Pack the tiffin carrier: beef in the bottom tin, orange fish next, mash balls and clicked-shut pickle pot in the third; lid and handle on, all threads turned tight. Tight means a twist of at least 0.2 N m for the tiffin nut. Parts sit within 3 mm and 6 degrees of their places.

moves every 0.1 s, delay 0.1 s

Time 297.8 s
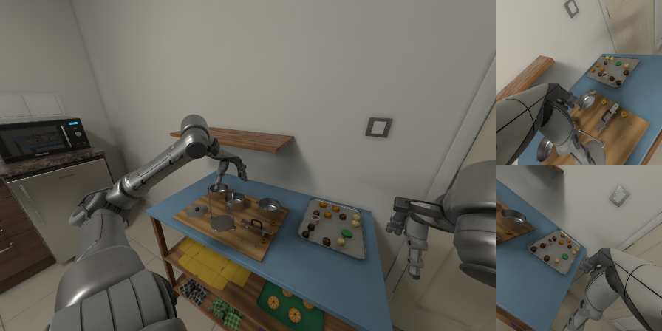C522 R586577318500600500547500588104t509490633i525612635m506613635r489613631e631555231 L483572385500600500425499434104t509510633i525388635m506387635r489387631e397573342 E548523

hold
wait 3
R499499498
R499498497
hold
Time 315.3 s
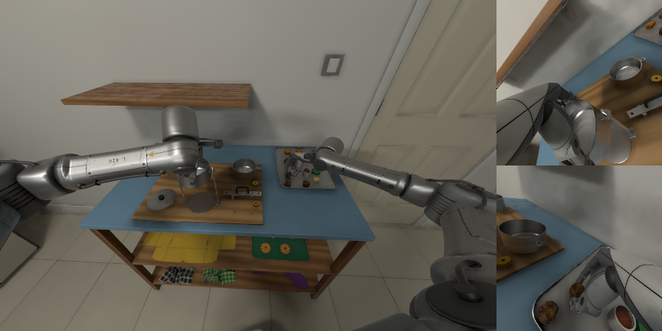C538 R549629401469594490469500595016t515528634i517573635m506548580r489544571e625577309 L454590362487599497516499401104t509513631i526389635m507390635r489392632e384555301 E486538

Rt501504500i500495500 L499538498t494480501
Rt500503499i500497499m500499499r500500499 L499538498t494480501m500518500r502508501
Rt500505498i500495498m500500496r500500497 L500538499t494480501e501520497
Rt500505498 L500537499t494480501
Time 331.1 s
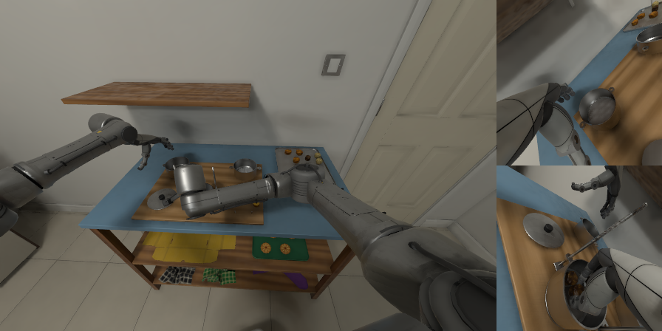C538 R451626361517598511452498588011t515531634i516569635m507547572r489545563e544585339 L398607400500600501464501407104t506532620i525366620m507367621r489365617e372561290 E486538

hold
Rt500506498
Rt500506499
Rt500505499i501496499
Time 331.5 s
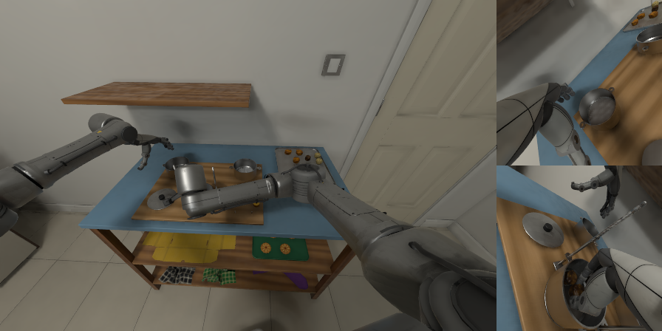C538 R452626361517598511452498588011t515531634i516569635m507547572r489545563e545585339 L398607400500600501464501407104t506532620i525366620m507367621r489365617e372561290 E486538

Rt500502500i500498500
R501496500t500499500i500501500
R501489500
R501480499t500499500i500501500
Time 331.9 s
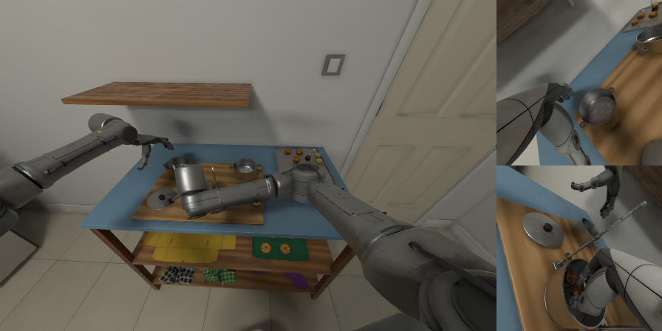C538 R452625361517598511452498588012t515530634i516570636m507547572r489545563e545585339 L398607400500600501464501407104t506532620i525366620m507367621r489365617e372561290 E486538

R501471499t500499500i500501500
R501465500t500497500i500504500m500500501r500500501e497481506
R502468504500498501500t499494500i500507500m500500502r500499504e502479507
R503475511499496502500t499491500i500510500r500499506e508483506
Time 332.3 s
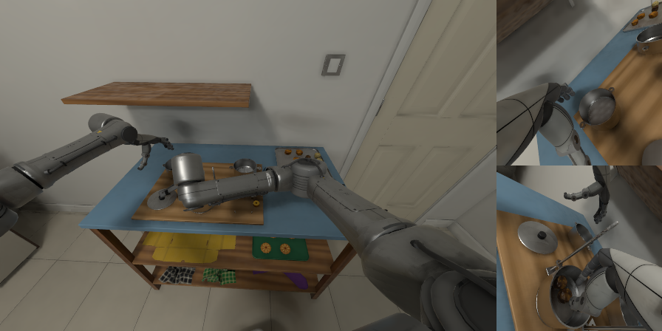C538 R452615361517598511452498588015t515528634i517571636m507547572r489545564e544580341 L398607400500600501464501407104t506532620i525366620m507367621r489365617e372561290 E486538

R505484525497493503500t499491500i500510500m500500502r500499506e516490504
R508489538496491505500t499494500m500500506
R513495537496489506500
R519499530496488507500r500500501
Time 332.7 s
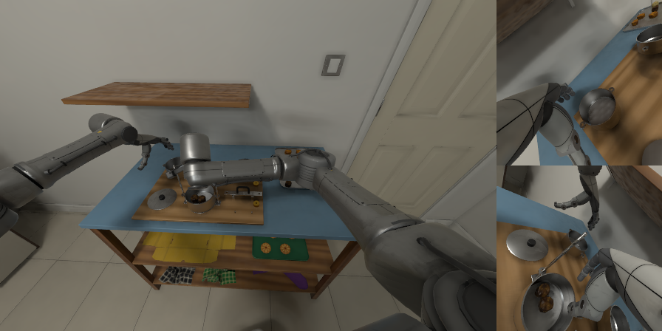C538 R453608371512599509445499583030t513519634i517583636m507547576r489544570e550574343 L398608400500600501464501407104t506532620i525366620m507367621r489365617e372561290 E486538

R530503517494486507500m500500502
R541504508493485508500
R554505503492485508500
R564506503492485507500
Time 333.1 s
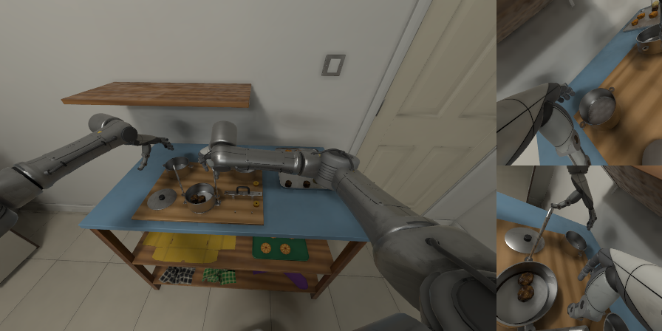C538 R464608379501600502430499571032t513518634i517584636m507547580r489544571e567575342 L398608400500600501464501407104t506532620i525366620m507367621r489365617e372561290 E486538

R569507504492486506500e567493481
R570508506493487505500
R570508506493488504500
R570509505493489503500
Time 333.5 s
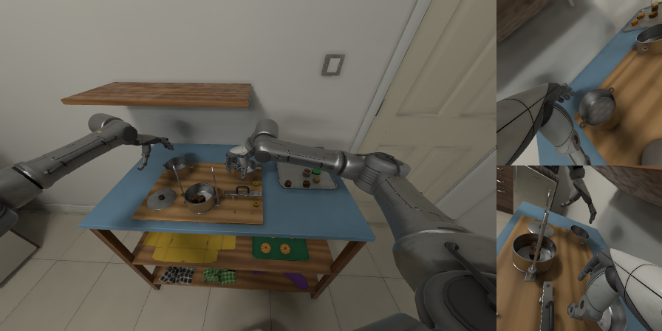C538 R490611381493599492417499556032t513518634i517584636m507547580r489544571e594573334 L398607400500600501464501407104t506532620i525366620m507367621r489365617e372561290 E486538

R570509505493489503500
R569509504493489502500
R569509504493490502500
R569508504493490502500
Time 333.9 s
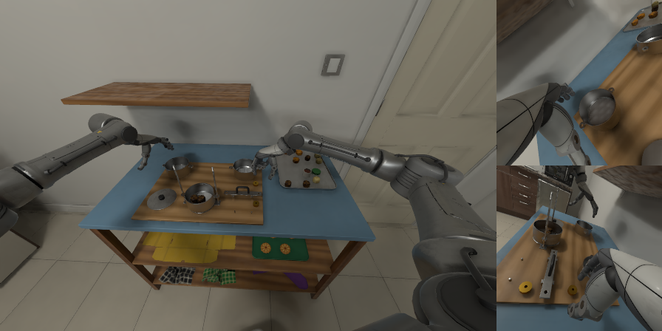C538 R518615383491598482409499542032t513518634i517584636m507547580r489544571e612569324 L398607400500600501464501407104t506532620i525366620m507367621r489365617e372561290 E486538

R569507505493490501500
R567507505493490501500
R563508505493491500500
R556509504494492500500
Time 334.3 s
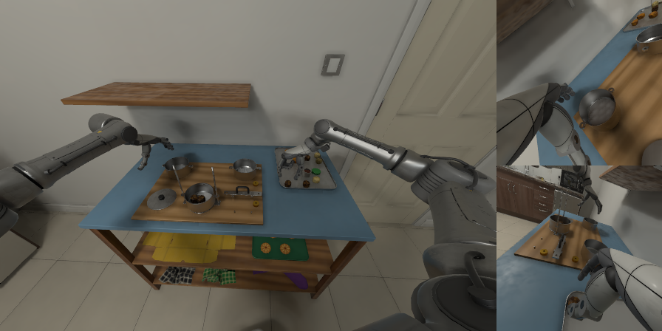C538 R546618384491596472404499529032t513518634i517584636m507547580r489544571e619568318 L398607400500600501464501407104t506532620i525366620m507367621r489365617e372561290 E486538

R542508502496494500500
R527507501497496499500
R513504499
hold
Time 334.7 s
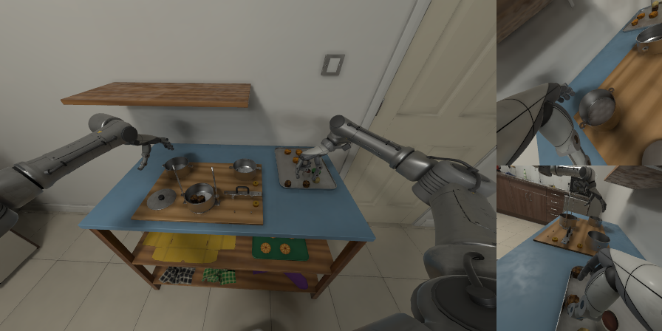C538 R564621386492594466402499521032t513518634i517584636m507547580r489544571e619569318 L398607400500600501464501407104t506532620i525366620m507367621r489365617e371561290 E486538

hold
hold
R500499499
hold
R499502499t501504500i500496500e496500504
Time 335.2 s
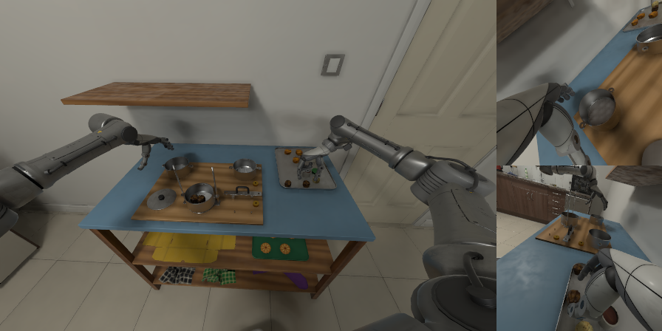C538 R565622386493594465402501520032t513518634i517584636m507547580r489544571e619569318 L398607400500600501464501407104t506532620i525366620m507367621r489365617e372561290 E486538

R499509499t501505500i500495500e496503502
R499514499t501505500i500495500e495507502
R499517498t501505500i500494500e494511502
R499514498t501504500i500494500e495509501
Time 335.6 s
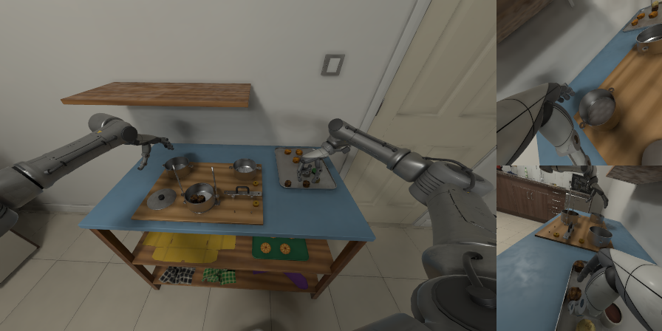C538 R565625386493594465402501520025t514522634i517579636m507547580r489544571e618570318 L398607400500600501464501407104t506532620i525366620m507367621r489365617e372561290 E486538

R499507499t501504500i500494500e496504501
Rt501504500i500494500
R500498499t501505500i500494500
Rt501505500i500494500
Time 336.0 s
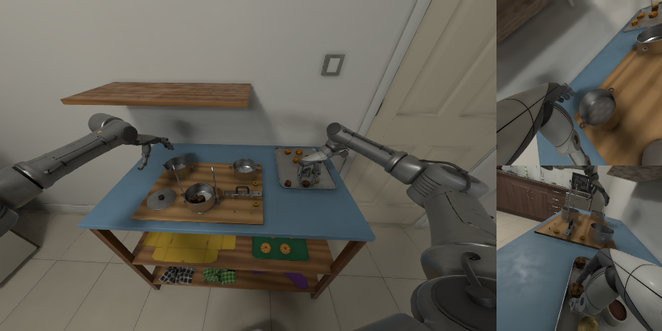C538 R565629386493594465402501520016t515527634i517571636m507547580r489544571e618571318 L398607400500600501464501407104t506532620i525366620m507367621r489365617e372561290 E486538

Rt501502500
Rt500504499i500494498m500500499r500500499
Rt500506498i500493497m500500496r500500497
Rt501509498i501492498
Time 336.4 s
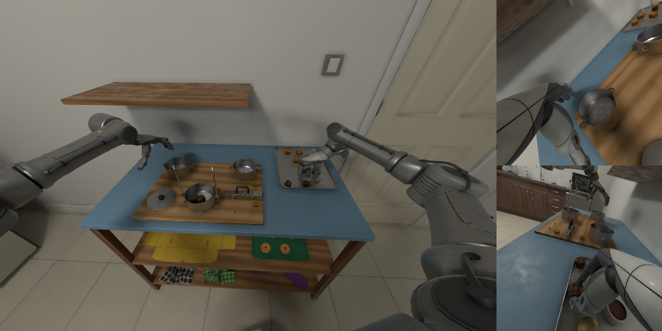C538 R565629386493594465402501520013t515528635i516568636m507547580r489544571e618571318 L398607400500600501464501407104t506532620i525366620m507367621r489365617e372561290 E486538

Rm500500496r500500497
Rt500508499m500500497r500500497
Rt500507499m500500497r500500497
R499498499t500507499m500500497r500501497
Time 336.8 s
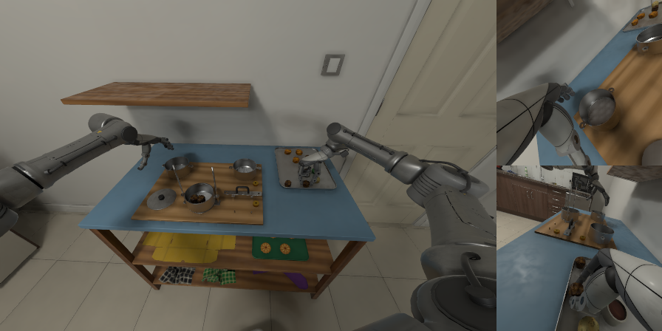C538 R565629386493594465402501520012t515529634i517568636m507547575r489544566e618571318 L398607400500600501464501407104t506532620i525366620m507367621r489365617e372561290 E486538

R499497499
R499492499
R500483498
R498477498500500501500
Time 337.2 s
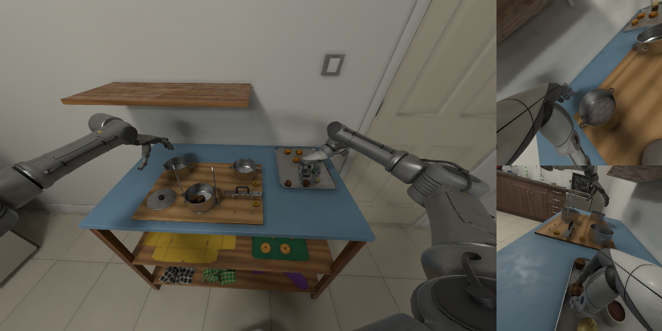C538 R565627386493594465402501520013t515529635i517568636m507547573r489545564e618571318 L398607400500600501464501407104t506532620i525366620m507367621r489365617e372561290 E486538

R496475498
R488479496500499501500
R475487493500498502500t500507498m500500499r500501499
R461495491499497503500t500507498
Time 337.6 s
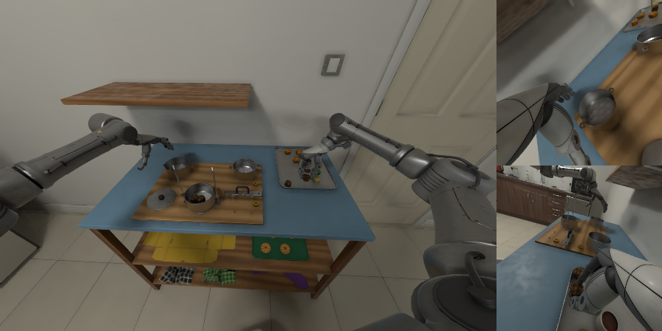C538 R562619385492593465402499519013t515529635i517568636m507547572r489545564e619567318 L398607400500600501464501407104t506532620i525366620m507367621r489365617e372561290 E486538

R450497491498496504500t500507498
R443496490498496504500t500507498e479508515
R437494486498496504500t500507499e478507515
R434493484499496504500t500507499e474510517
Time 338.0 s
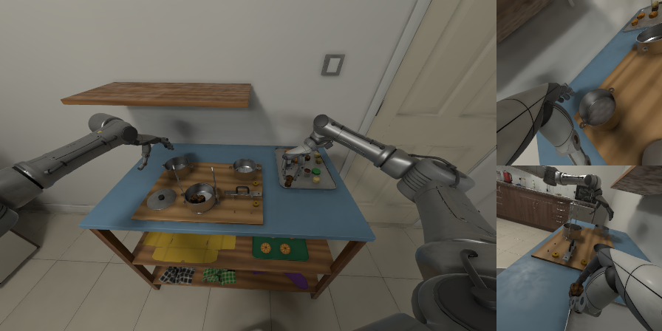C538 R541618381490592462401495514013t515529634i517568636m507547572r489546563e614570322 L398607400500600501464501407104t506532620i525366620m507367621r489365617e372561290 E486538

R431494486499497504500t500507499e469511519
R430494492499498503500t500508498
R429495497499498502500t500508498
R429494501500499502500t500508498
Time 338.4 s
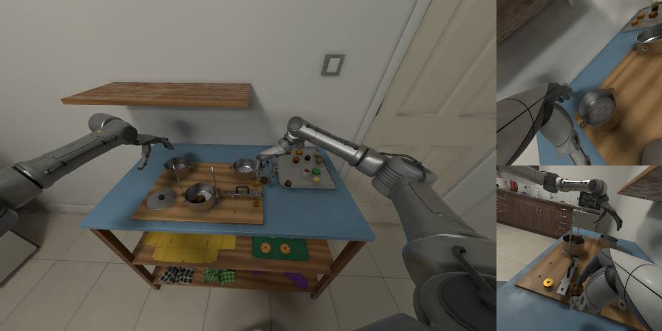C538 R512615377488591460401491510012t515529634i517568636m507547572r489546563e602573330 L398607400500600501464501407104t506532620i525366620m507367621r489365617e372561290 E486538

R428493503500499502500t500507499
R429492502500499502500t500507499e442499521
R429491500500499502500t500507499e440496518
R432490495500499502500t500507498e444495513
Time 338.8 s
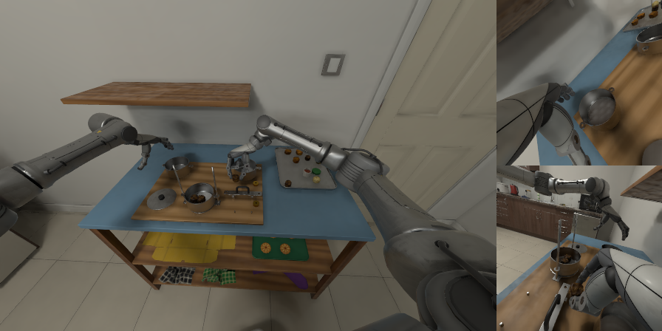C538 R483613378487590458401489507013t515529635i517568636m507547572r489546563e581575339 L398607400500600501464501407104t506532620i525366620m507367621r489365617e372561289 E486538

R436490487500499502500t500507498
R446490477t500507498
R456489466500499502500t500507499
R469492458t499507499
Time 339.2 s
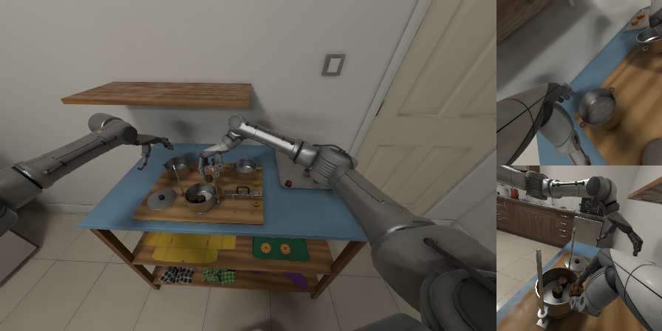C538 R458609372486590458401488506013t515529634i517568636m507547572r489546563e562574343 L398607400500600501464501407104t506532620i525366620m507367621r489365617e372561289 E486538

R480497455500499502500t499507499
R491505464499499502500t499507498
R497513479t499507498
R500522490t499507498e500513496
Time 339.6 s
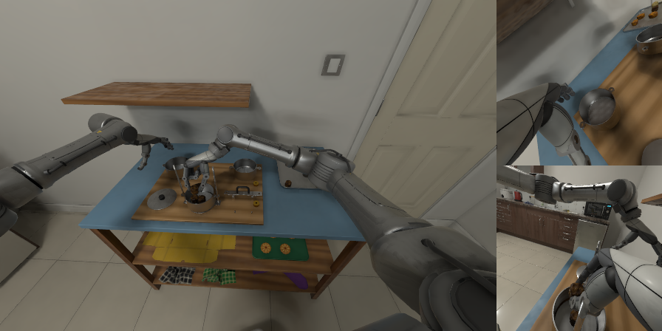C538 R449609356485589457401486504013t515529634i517568636m507547572r489546563e561577342 L398607400500600501464501407104t506532620i525366620m507367621r489365617e372561290 E486538

R501529496t499507499e497514496
R501531499t499507499
R501527500500500501500t499507499
R502518499t499508498
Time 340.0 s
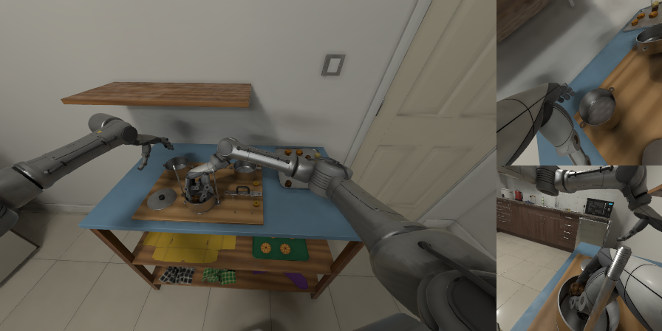C538 R449621355485589456401485504013t515529635i517568636m507547572r489546563e561583340 L398607400500600501464501407104t506532620i525366620m507367621r489365617e372561290 E486538

R502508499t499508498
Rt499508498
Rt499507498
Rt499507498
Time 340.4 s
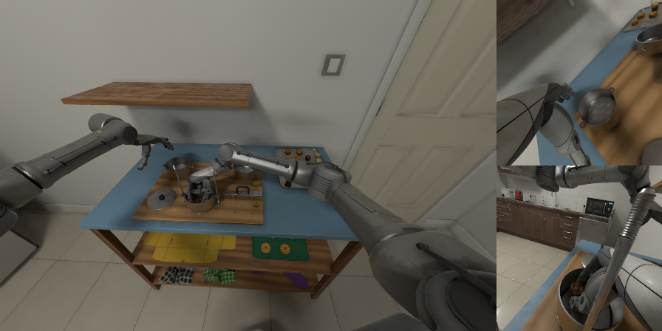C538 R449624355484589456401485504012t515529634i517568636m507547572r489546563e561586339 L398607400500600501464501407104t506532620i525366620m507367621r489365617e372561290 E486538

Rt499504499i500496499
R501498499t500500501i500501500
R501493499t500499500
R501485499i500501500
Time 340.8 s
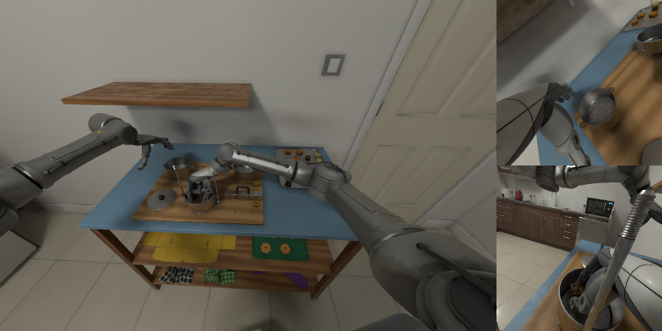C538 R449624355485589456401485504014t515528635i516569636m507547572r489546563e561586339 L398607400500600501464501407104t506532620i525366620m507367621r489365617e372561290 E486538

R500476499t500499500i500501500
R500468499t500499500
R501469502501501500500t500496500i500505500
R503477508502502499500t499493499i500509499m500499503r500499504
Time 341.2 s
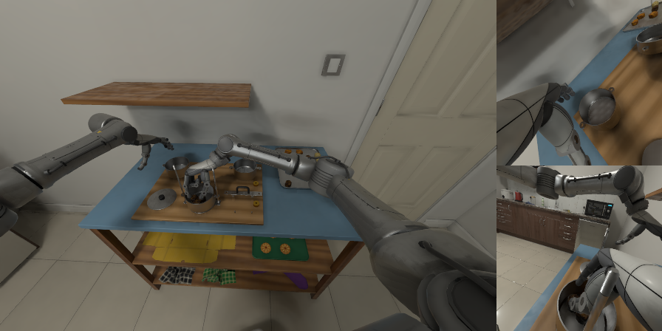C538 R449614355484589457401485504016t515527635i517570636m507547572r489546563e561581341 L398607400500600501464501407104t506532620i525366620m507367621r489365617e372561290 E486538

R506487519503503499500t499491499i500511499m500498504r500499505
R510495535504505499500t499492500i500510500m499500507r500499506e497488504
R516500548506506499500t499496500r500499504
R522503556507506499500t500499500i500502500m500501504r500499503
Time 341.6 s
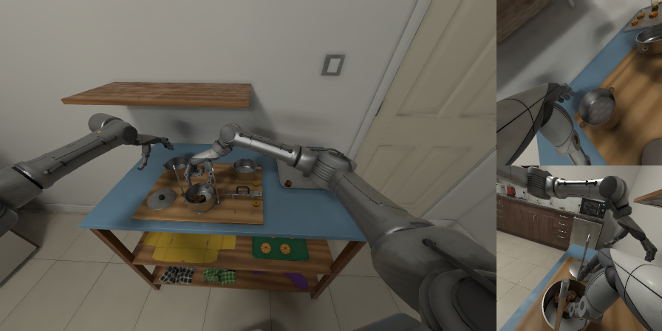C538 R452610366484591462401486509031t513517634i517583636m507546577r489544569e562576342 L398607400500600501464501407104t506532620i525366620m507367621r489365617e372561290 E486538

R528505554507507499500t500501500
R534505545507507498500m500500501
R542502532507508498500
R551499518508509497500e541495495
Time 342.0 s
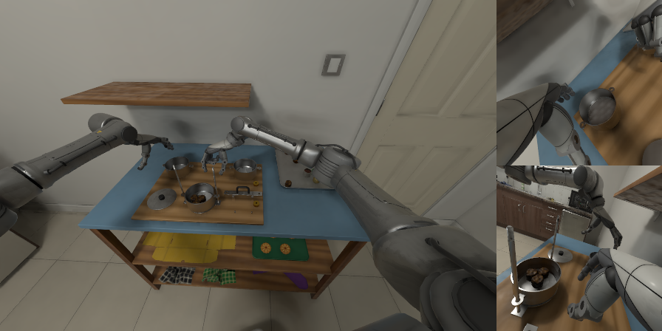C538 R464612387483594472402487517031t513518634i517583635m507547580r489543571e563573343 L398607400500600501464501407104t506532620i525366620m507367621r489365617e372561289 E486538

R560497508509510496500e555493490
R565495501509510496500e562492484
R567496501509510496500
R565498507509511495500
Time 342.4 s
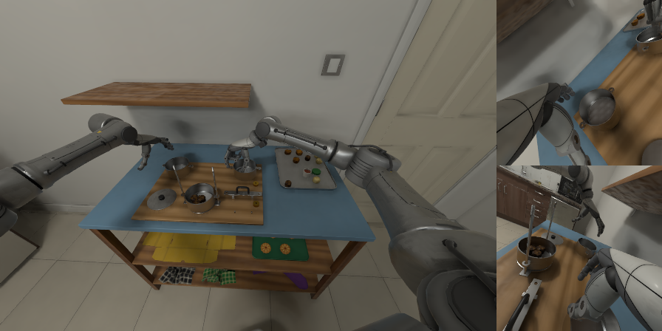C538 R488611391484598487405489529031t513518634i517583635m507547580r489543571e586571338 L398607400500600501464501407104t506532620i525366620m507367621r489365617e372561289 E486538

R562500517509512494500
R558503526508512494500
R555506532509512493500
R554508536509513492500
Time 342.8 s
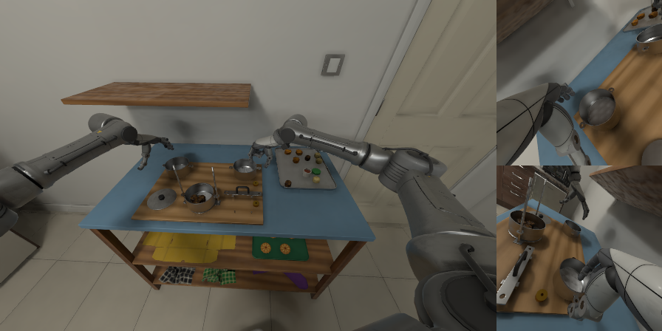C538 R514612401491600501411491544031t513518634i517583635m507547580r489543571e604568330 L398607400500600501464501407104t506532620i525366620m507367621r489365617e372561290 E486538

R555508534509514491500
R557508530510515490500e513495492
R559508527510515489500e513496491
R559507526509515489500
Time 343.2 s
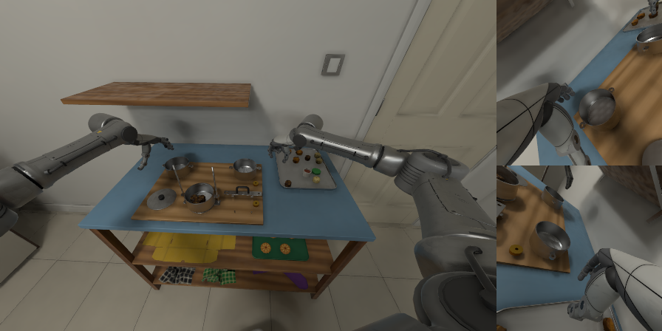C538 R535615413503599513419495558031t513518634i517583635m507547580r489543571e611566325 L398607400500600501464501407104t506532620i525366620m507367621r489365617e372561290 E486538

R559507527507513490500
R558508529506512491500
R555509529505510493500
R551508528505508494500
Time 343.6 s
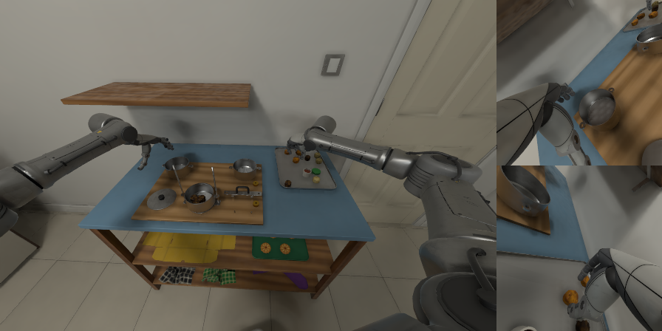C538 R563619427522595521432499574031t513518634i517583635m507547580r489543571e615566322 L398607400500600501464501407104t506532620i525366620m507367621r489365617e372561290 E486538

R542506523504506495500
R529504516502504496500
R516502508
R506500503501501499500
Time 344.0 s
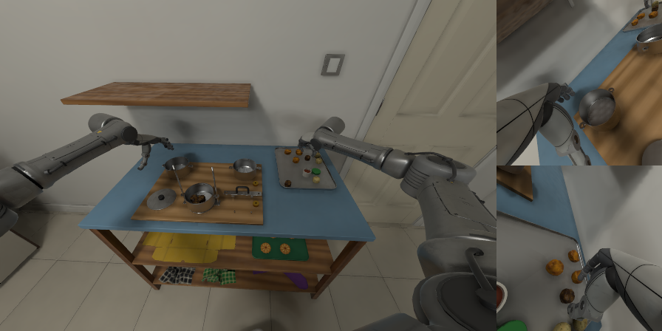C538 R579622436529593522438500578031t513518634i517583635m507547580r489543571e614567323 L398607400500600501464501407104t506532620i525366620m507367621r489365617e371561290 E486538

hold
hold
hold
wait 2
R497498498
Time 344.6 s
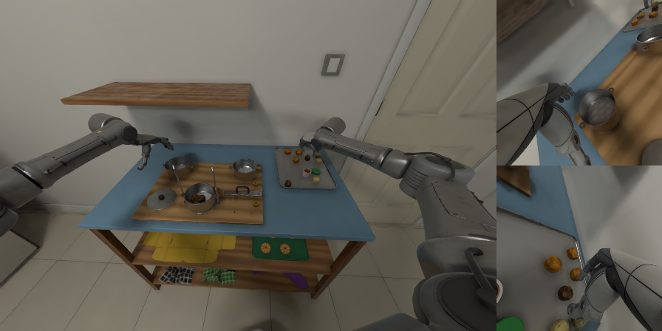C538 R580622436529593523438500579031t513518634i517583635m507547580r489543571e613567323 L398607400500600501464501407104t506532620i525366620m507367621r489365617e372561290 E486538

hold
hold
hold
R499506498t500502500i499498500
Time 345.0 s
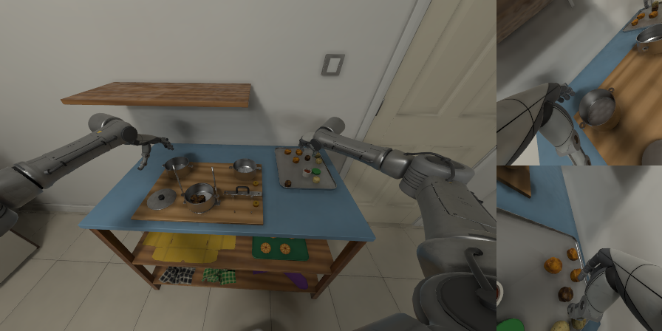C538 R580622436529593523438500579031t513518634i517583635m507547580r489543571e613567323 L398607400500600501464501407104t506532620i525366620m507367621r489365617e372561290 E486538

R499512498t501504500i500495500
R499517498t501504500
R499517499t501504500i500495500
R500511499t501504500i500495500
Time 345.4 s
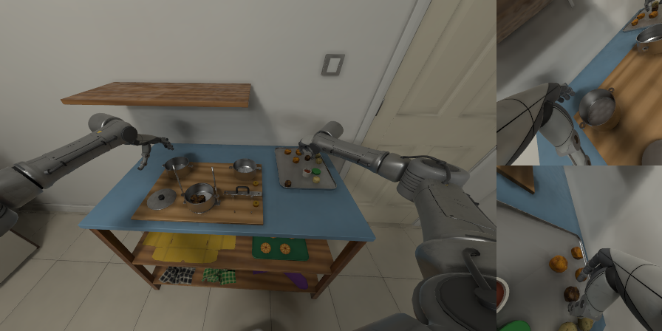C538 R580626436529593523438500579026t514521634i516580635m507547580r489543571e613570323 L398607400500600501464501407104t506532620i525366620m507367621r489365617e372561290 E486538

Ri500495500
Rt501504500i500495500
Rt501504500i500495500
Ri500495500
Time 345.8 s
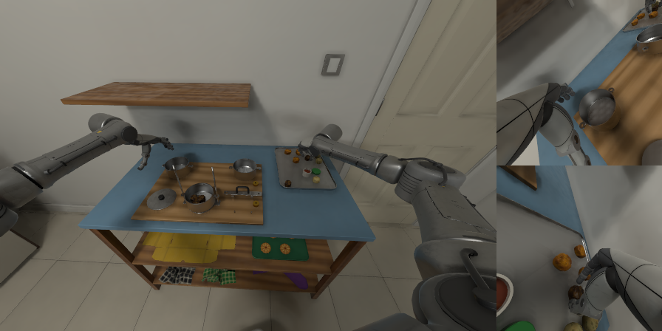C538 R580629436529593523438500579019t514525634i517574635m507547580r489543571e612571323 L398607400500600501464501407104t506532620i525366620m507367621r489365617e372561290 E486538

Rt501504500i500495500
Rt501504500i500495500
Ri500495500
Rt500501500i500498500
Rt500504499i500495498m500500498r500500499
